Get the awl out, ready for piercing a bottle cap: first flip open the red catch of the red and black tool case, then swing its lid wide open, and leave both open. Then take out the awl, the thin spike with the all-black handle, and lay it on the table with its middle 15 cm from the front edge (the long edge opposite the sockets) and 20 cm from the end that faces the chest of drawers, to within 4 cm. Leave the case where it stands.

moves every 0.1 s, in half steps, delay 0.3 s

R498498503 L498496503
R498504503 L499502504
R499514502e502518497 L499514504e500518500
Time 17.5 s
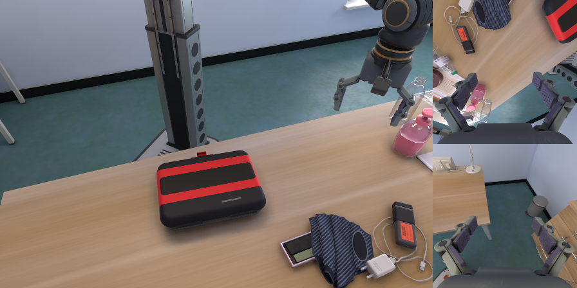C545 R317589412503550413400496494106e348574534 L581605375500600500411500546106e539527442

R501526503e502530497 L499526504e502528501
R501530503e501536498 L498530503e502532501
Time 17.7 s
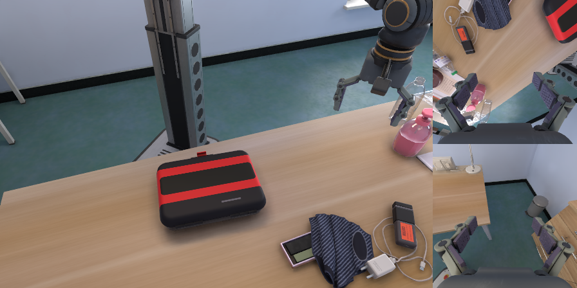C545 R317589412503550413400496494106e348574534 L581605375500600500411500546106e539528442

R501520503e499526497
L498508503
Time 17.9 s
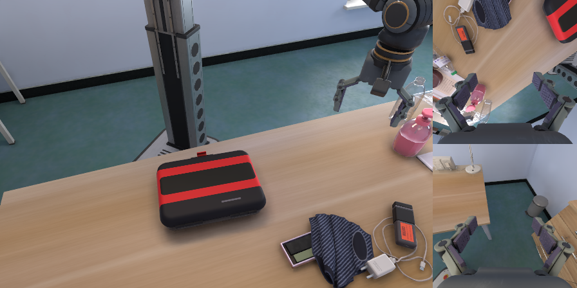C545 R316590412503550413400496494106e348574534 L581607375500600500411500546106e539528442

hold
R498500503
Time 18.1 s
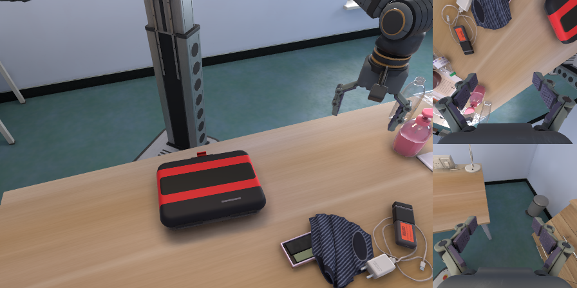C545 R317593412503550413400496494106e348579534 L581610375500600500411500546106e539532442

hold
hold
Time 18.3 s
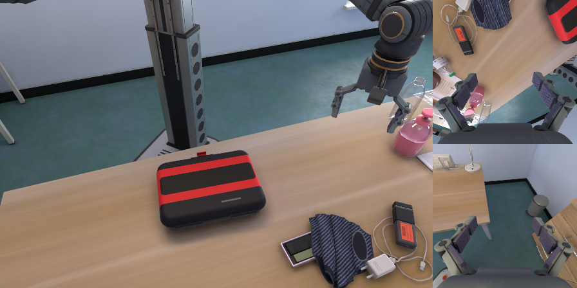C545 R317594412503550413400496494106e348579534 L581610375500600500411500546106e539533442

hold
L482512512503498495500
L465530520509496489500
L437554532514494483500
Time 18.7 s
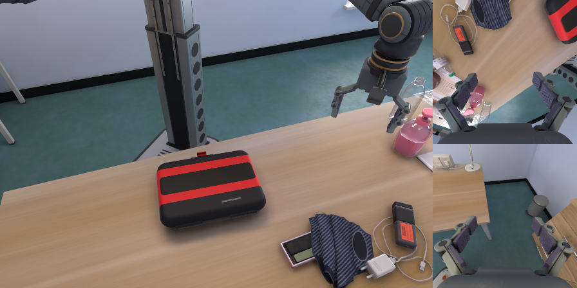C545 R317594412503550413400496494106e348579534 L581611375500600500411500546106e539533442

L417570541516492480460
L403578548513490477460
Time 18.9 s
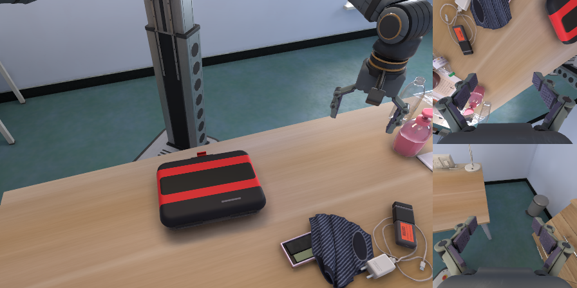C545 R317594412503550413400496494106e348579534 L580611375501600501411501546106e540532442

L396580551508490477460
L393576551503490478500
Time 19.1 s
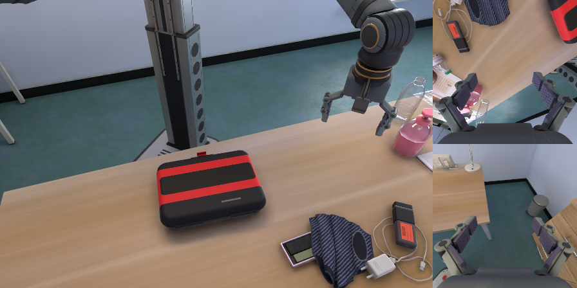C545 R317594412503550413400496494106e348579534 L573618378508599507410504544106e542531445

L389572551499490480500
L387568549492490483500
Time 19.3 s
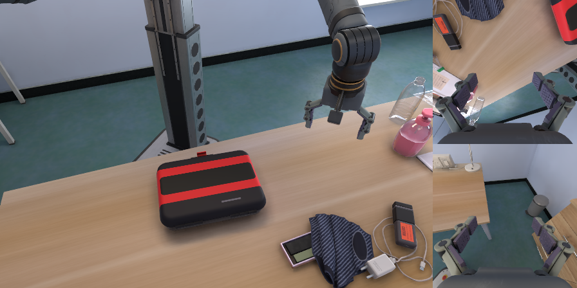C545 R316594412503550413400496494106e348579534 L568623381513599509410508542106e542531446

L384564547486490486500
L379558547480488491460
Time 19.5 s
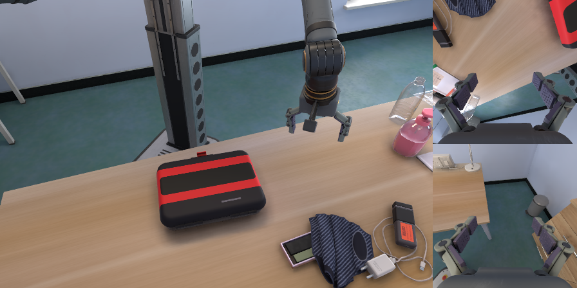C545 R316594412503550413400496494106e348579534 L557631385521597511409515539105e543534450

L376552544475486495460
L372544544469484499500
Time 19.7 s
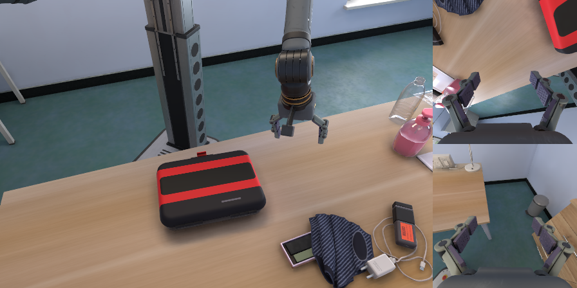C545 R317594412503550413400496494106e348579534 L550635388524596510409519537093e543536451

L370538543466482504500
L367530541462478510500
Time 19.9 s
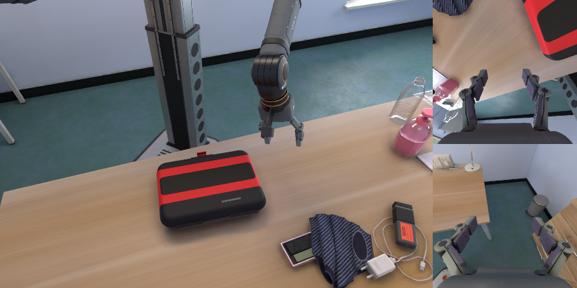C545 R317594412503550413400496494106e348579534 L538641393527596504408525532057e543542456

L366524542458474515500
L362516540455472520500
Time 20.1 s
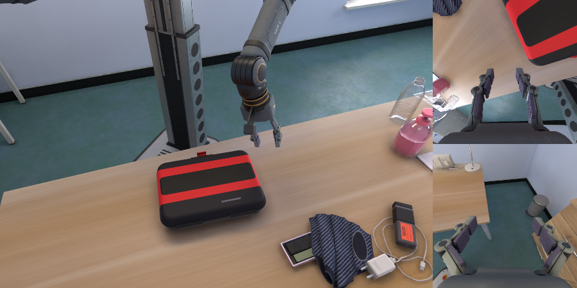C545 R316594412503550413400496494106e348579534 L531644395528596498408527527046e542545459

L362508540453468524500
L365498537451464530500
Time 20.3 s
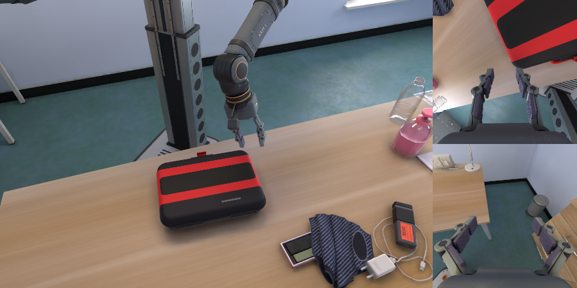C545 R316594412503550413400496494106e348579534 L520647398526596490406528518046e541550464

L372490532452462533500
L394486525458466530500
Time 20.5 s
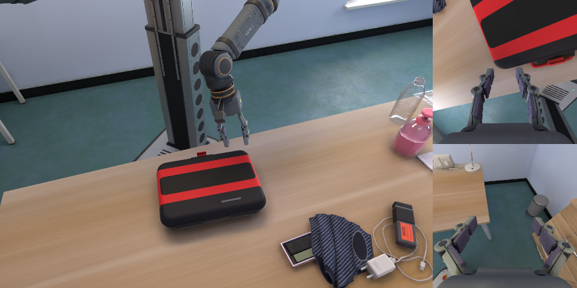C545 R316594412503550413400496494106e348579534 L509648401522595480403524508046e539555470

R501498503 L418484517468474526500
L449488511479484517500
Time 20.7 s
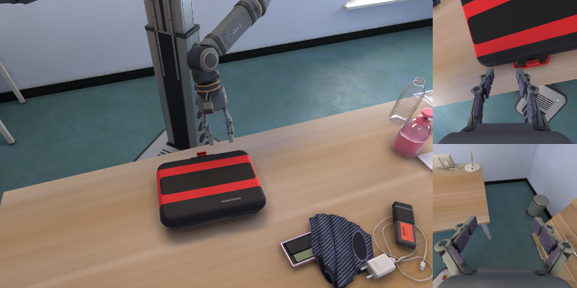C545 R316594412503550413400496494106e348579534 L498648404517593469402517495046e535561478

hold
L489498505495496504500
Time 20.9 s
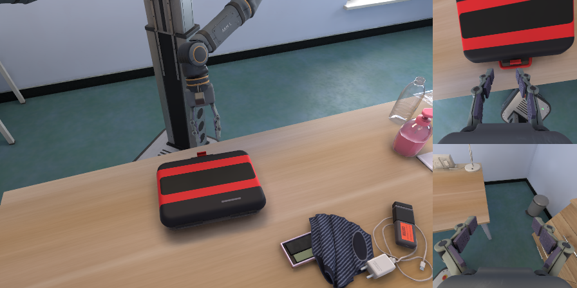C545 R316594412503550413400496494106e348579534 L488647406513590458402505482046e528568490

hold
hold
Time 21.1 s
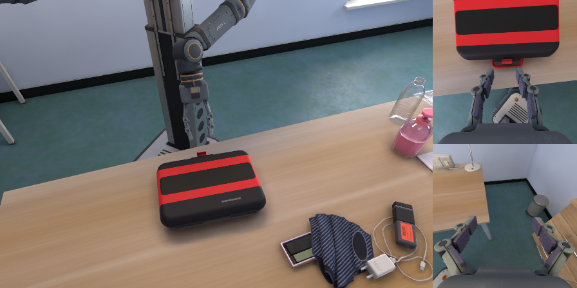C545 R316594412503550413400496494106e348579534 L485646407511589455402502479046e527569493

hold
hold
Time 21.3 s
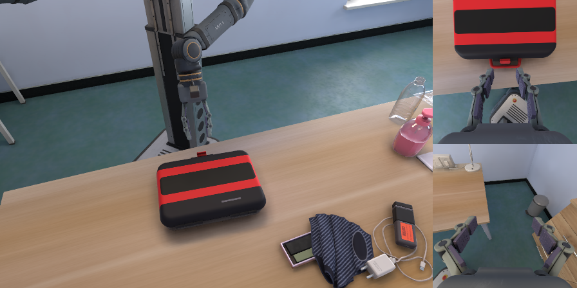C545 R316594412503550413400496494106e348579534 L484646407511588454402500478046e525570494

hold
hold
L503498502
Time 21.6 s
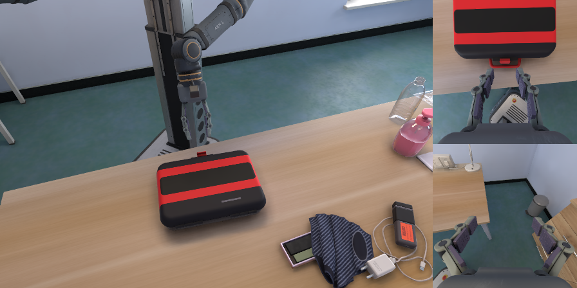C545 R316594412503550413400496494106e348579534 L484646407511588454402500478046e525570495

hold
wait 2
L503514492
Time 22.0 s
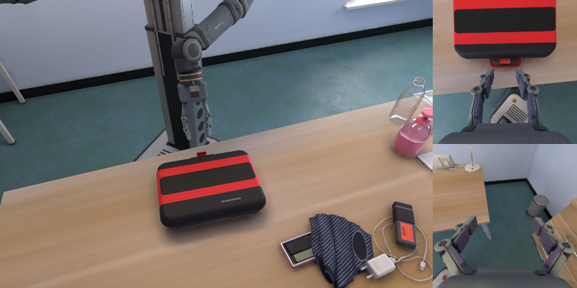C545 R316594412503550413400496494106e348579534 L485646407511588454402500478046e525570495

L504530483
L505544475
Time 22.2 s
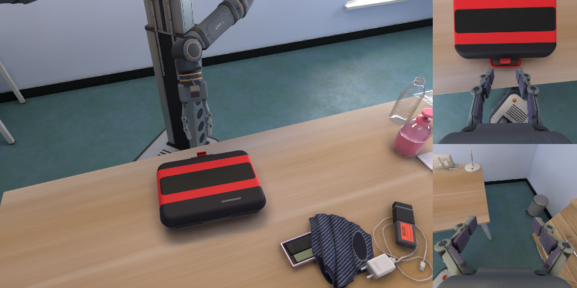C545 R316594412503550413400496494106e348579534 L485646407511588454402500478046e526569494

L505550472
L505546475
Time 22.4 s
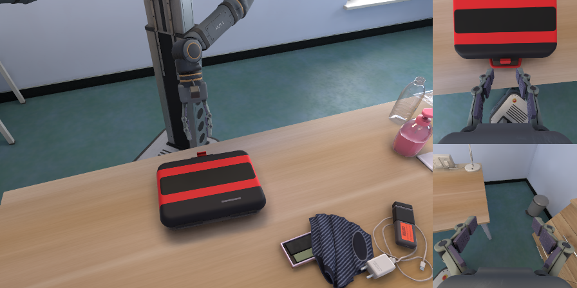C545 R316594412503550413400496494106e348579534 L485648406511588454402501478046e524570494

L506538480
L503522488
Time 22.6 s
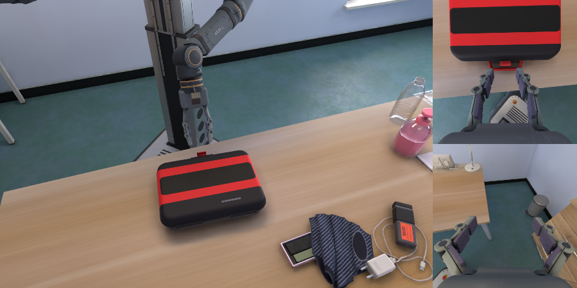C545 R316594412503550413400496494106e348579534 L485651404511588454402501478046e523572494

hold
L500502500
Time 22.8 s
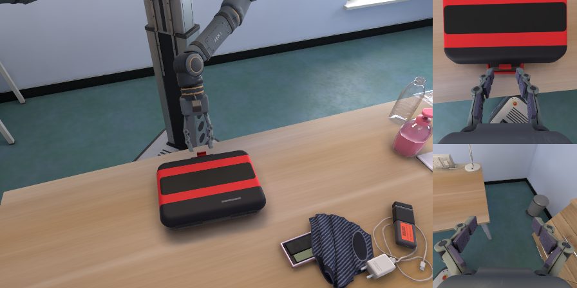C545 R316594412503550413400496494106e348579534 L486655402511588454402501478046e520574492

L501500503501500503478
hold
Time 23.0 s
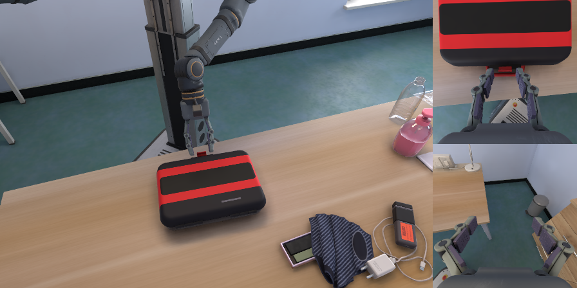C545 R316594412503550413400496494106e348579534 L486657401511588454402500478046e519575491

hold
L502498501500500500500
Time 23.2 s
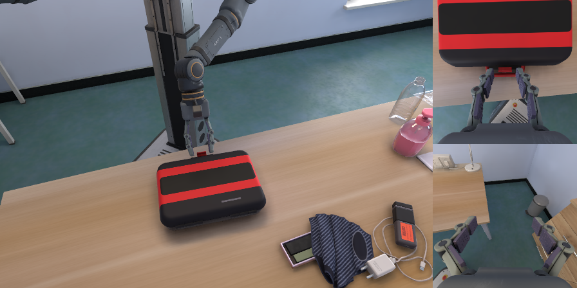C545 R316594412503550413400496494106e348579534 L486657401510588454402500478046e518575491

hold
hold
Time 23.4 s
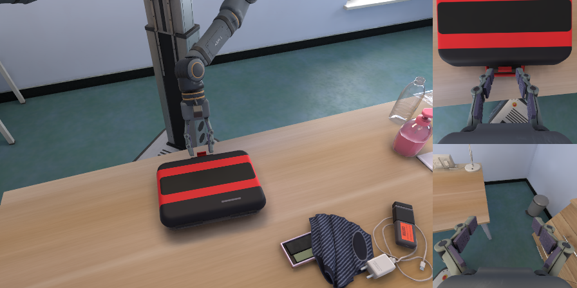C545 R316594412503550413400496494106e348579534 L486657401510588454402500478041e519575491

hold
L500502507496500499500
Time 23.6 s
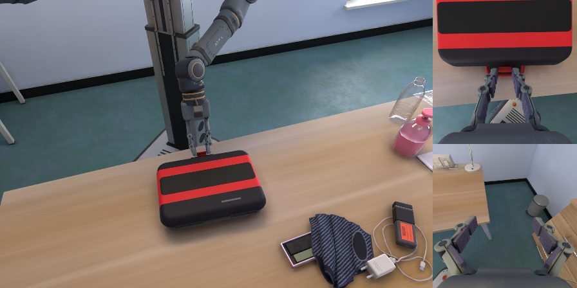C545 R316594412503550413400496494106e348579534 L486657401510588454402500478028e519575491

L498506513494500498495
L498512521489500498500
L497520527489500498500
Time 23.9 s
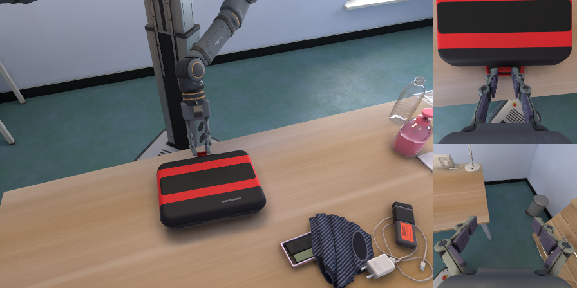C545 R316594412503550413400496494106e348579534 L486657401510588454402500478028e519575491

L495526528488500497500
L496530524488500497500
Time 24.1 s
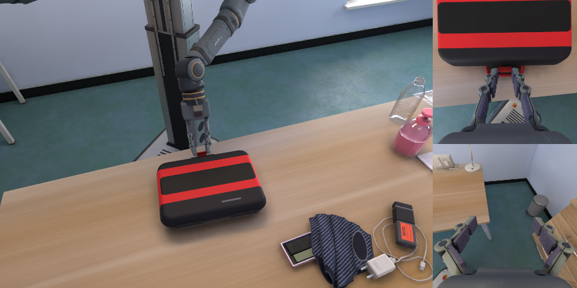C545 R316594412503550413400496494106e348579534 L486657401510587453402500478028e518575492

L498530518488500497500
L498528513489500498507
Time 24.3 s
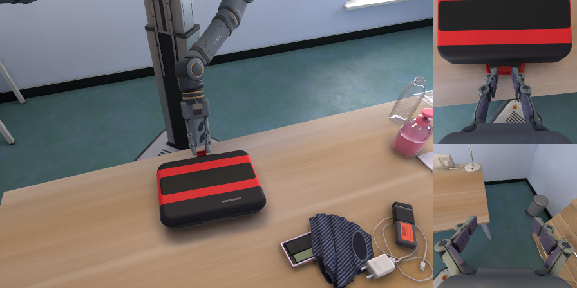C545 R316594412503550413400496494106e348579534 L486658403510586450402499479028e517575495

L499522509494500498505
L500514507498500499510
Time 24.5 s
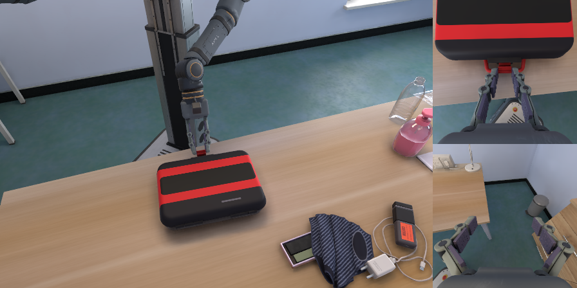C545 R316594412503550413400496494106e348579534 L485661405511584447402500479028e515576498

L501508506500500500500
hold
